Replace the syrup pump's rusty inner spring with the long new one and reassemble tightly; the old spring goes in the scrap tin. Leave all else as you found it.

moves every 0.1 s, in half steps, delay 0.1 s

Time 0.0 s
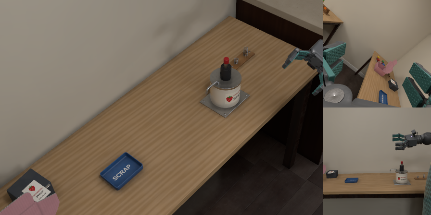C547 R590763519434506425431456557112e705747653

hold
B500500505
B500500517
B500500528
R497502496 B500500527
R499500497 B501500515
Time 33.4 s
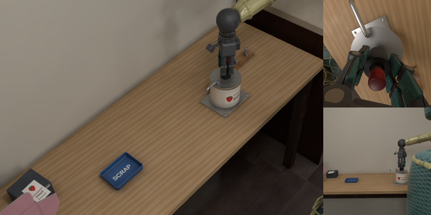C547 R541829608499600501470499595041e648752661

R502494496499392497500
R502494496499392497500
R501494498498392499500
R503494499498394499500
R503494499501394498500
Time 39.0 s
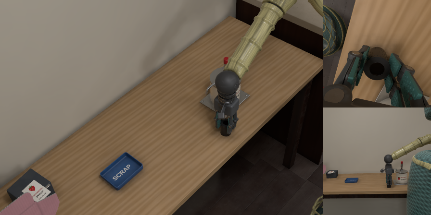C547 R538863561500600500421500562041e613756639

hold
hold
hold
hold
R502460501
R502424505499502502500
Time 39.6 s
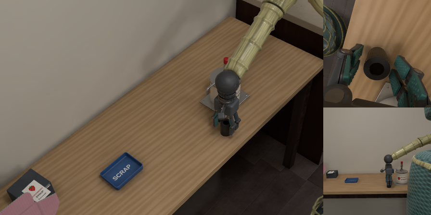C547 R538863561501600500421500562063e615755640

R505414513498512508500
R505426522496522513497
R505432531494528517500
R509434536495532520500
R509434536495532520500
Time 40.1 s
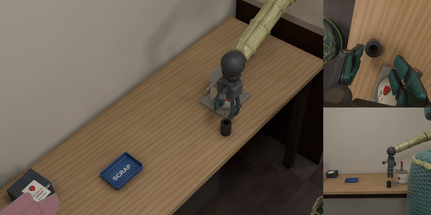C547 R539842567489599498433494574060e631744646

R509432536495532520500
R508432538495532520500
R509434536495532520500
R507436535495532520497
R507440535495532520500
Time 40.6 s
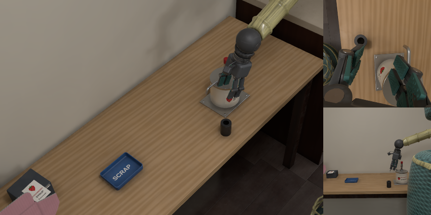C547 R541823577469595498461489591060e651736651

R508444533495532520500
R507448530495530520500
R506452529495532520500
R506458532495532520497e547488505
R509460536495532520500
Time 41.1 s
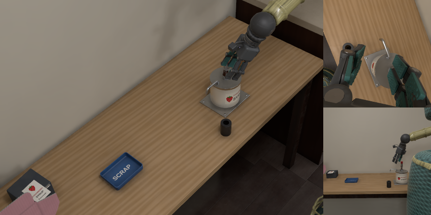C547 R543809586452588505492490599054e666731653

R510462543496530518500
R514476554496532518500
R515496561495532520500
R512512553495526515500
R510520538496518512500
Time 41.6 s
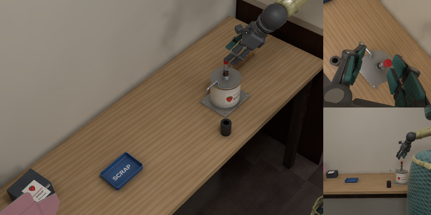C547 R547804600440579516522497597054e679732656

R505520525498514508500
R505514516499510506500
R503506508
hold
R499500497
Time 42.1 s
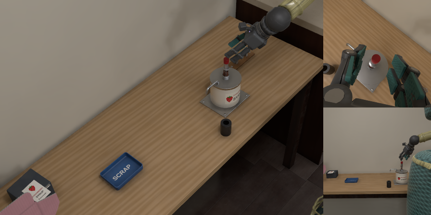C547 R548807605438576520531500595054e681734658

hold
hold
hold
R476528508500502500489
R454554515500502500482
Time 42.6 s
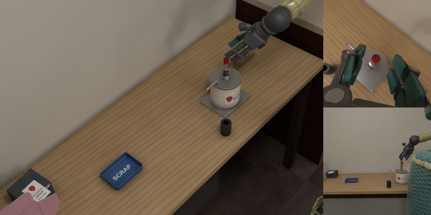C547 R547809606438575521531500595048e678734658

R452558516
R470540512
R489516504
R498504499
hold
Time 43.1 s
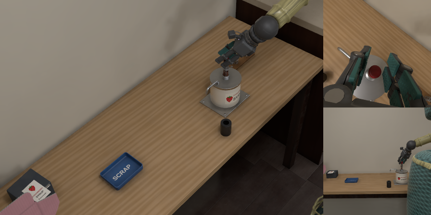C547 R539818608438576521532500595036e670737658

R500500500500500500474
hold
hold
hold
hold
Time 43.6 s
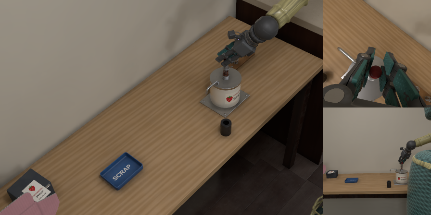C547 R539818608438576521532500595020e670737658

hold
R498486499
R498470499
R501446498
R504424496
R504414496
R500422491
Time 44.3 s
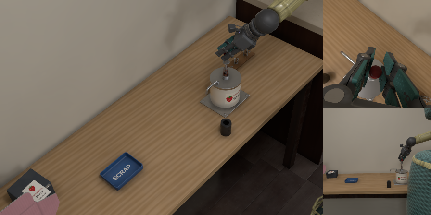C547 R539806608438576521532500595020e676732656

R506452461502496501500
R514488427502492501500e488482483
R519522407500486500500
R521550403498484499500
R520560405498482499500
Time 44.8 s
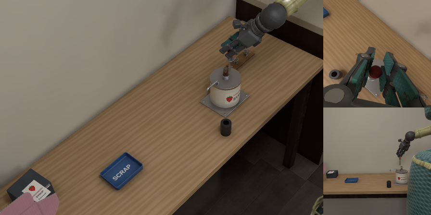C547 R543801592436575517525500597020e672728651

R520562405500482500500
R520562405500482500500
R521562408498484499500
R519556416498486499500
R518552424498486499500
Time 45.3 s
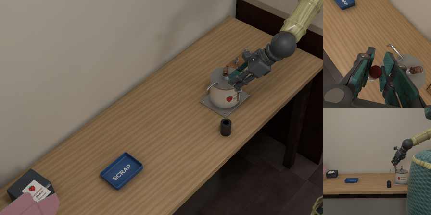C547 R548818567435575507510500599020e658725644

R514540440498488499500
R510528458500492500500
R506512479
hold
hold
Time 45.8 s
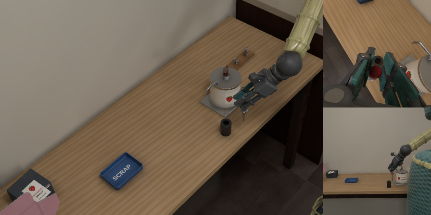C547 R551825555434575502503500600020e650725641

R499500502
R494502504
R467504513
R440510522
R429518525
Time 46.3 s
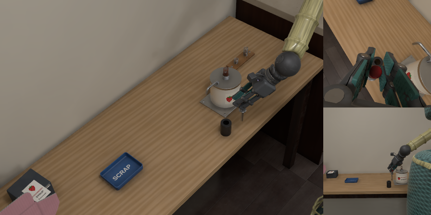C547 R546826557434576502503500600020e647727641

R436526522
R462544513
R489564504
R500572500
R500568500
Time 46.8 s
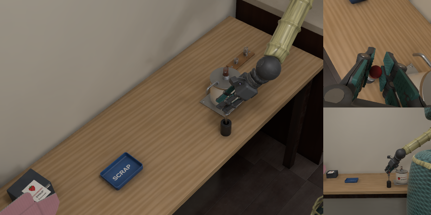C547 R535838561434575502503500600020e636736642

R501552498
R503534499
R503514499
R501504498
hold
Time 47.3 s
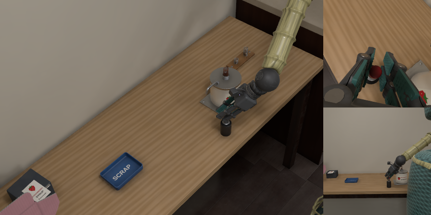C547 R535848562434575502503500600020e631741643

hold
R500500500498500499526
hold
hold
hold
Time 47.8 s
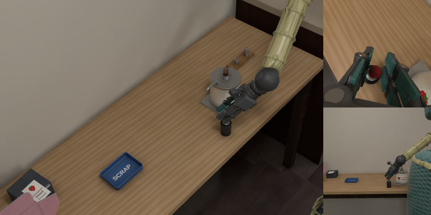C547 R535848562435576502503501600046e632741643

hold
hold
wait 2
R520468501
R541436507
R555424529501506503500
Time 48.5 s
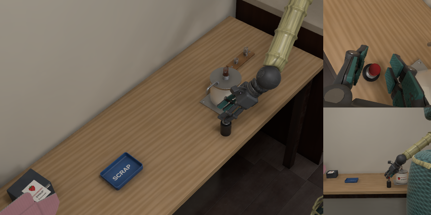C547 R539842562435576502503501600046e638737644

R555436556501512503503
R551448577501516503500
R550454587501518503504e608502544
R543456593503520504500
R529458599503520504500
